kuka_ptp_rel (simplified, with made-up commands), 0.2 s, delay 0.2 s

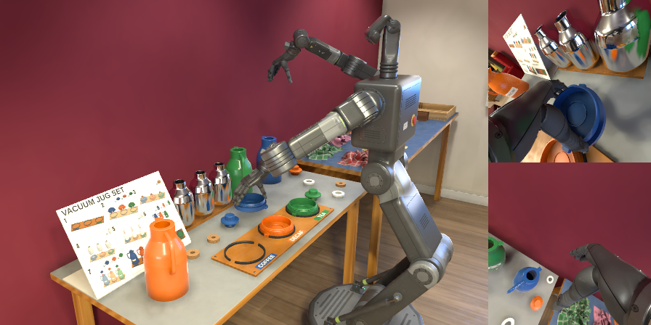R joints 103 35 -71 82 -110 91 -137, 575 -189 522, 0 0 -100, 100 0 0, 96, tips 15 -12 123, 21 106 124, 4 106 125, -13 107 122, -28 104 102. L joints 50 52 -80 110 25 -92 114, 424 294 102, 0 -1 -100, -63 -78 0, 96, tips 17 18 121, 21 -113 119, 4 -113 123, -13 -107 121, -28 -106 101. Torso joints 368. Base. Camera -487 1586 811, 56 -76 -33, -81 -58 -2

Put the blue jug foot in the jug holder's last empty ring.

L: PTP_REL {A1 -1.78, A2 3.25, A3 3.73, A4 -2.26, A5 4.88, A6 -2.89, A7 7.20}
